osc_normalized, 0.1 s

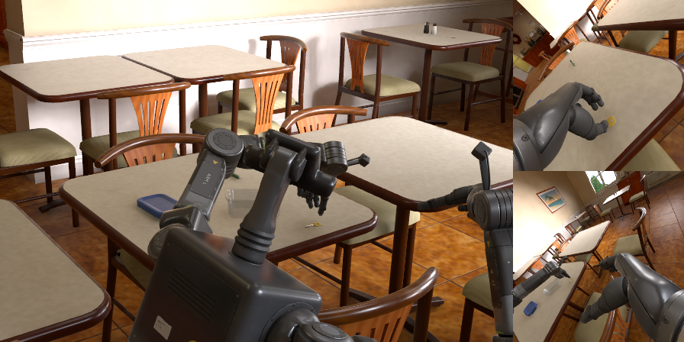R 550 -85 1022, -10 91 -40, 100 9 -5, 96, tips 15 -12 123, 21 106 124, 4 106 125, -13 107 122, -28 104 102. L 702 459 780, 6 7 -100, -27 -96 -8, 30, tips 16 -26 124, 24 -70 125, 6 -70 125, -9 -40 66, -21 -39 59. Camera -527 -943 1559, 55 76 -34, 81 -58 2

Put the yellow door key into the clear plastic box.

[0.000, 0.000, 0.000, 0.000, 0.000, 0.000, -1.00, 0.000, 0.000, 0.000, 0.000, 0.000, 0.000, 0.000, 0.000, 0.000, 0.000, 0.000, 0.000, 0.000, 0.000, 0.000, -0.001, 0.003, -0.005, -0.021, 0.022, 0.083, 0.30, 0.000, 0.000, 0.000, 0.000, 0.000, 0.000, 0.000, 0.000, 0.000, 0.000, 0.000, 0.000, 0.000, 0.000, 0.000]
